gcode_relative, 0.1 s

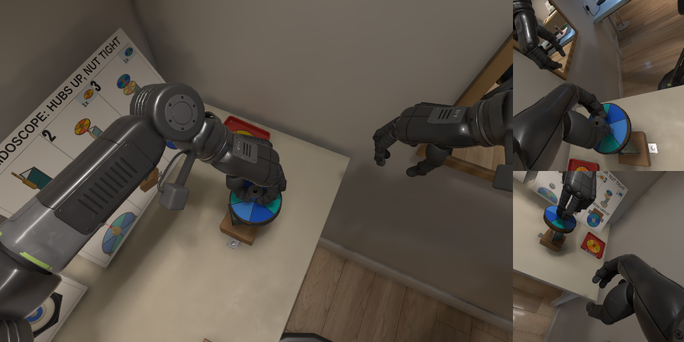R 414 -266 243, 0 0 -100, 83 55 0, 33, tips 15 23 124, 23 71 126, 6 70 125, -10 40 66, -22 39 60. L 468 -31 203, -1 0 -100, 41 91 -1, 12, tips 20 -33 124, 24 -56 124, 8 -63 126, -10 -43 56, -22 -42 51. Base. Camera 257 49 691, 46 -18 -87, -37 -93 -1

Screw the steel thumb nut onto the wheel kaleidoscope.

T1 G91 G1 X0.7 Y-0.4 Z-0.4 A0.0 B0.0 C0.0 S32.7
T2 G91 G1 X0.7 Y-0.7 Z1.2 A0.0 B0.0 C0.0 S15.2
T2 M100 (thumb) -0.1 1.3 0.1
T2 M100 (index) 0.7 -1.0 0.3
T2 M100 (middle) -0.7 -1.3 0.2
M100 (base) 0.2 -0.1 0.0
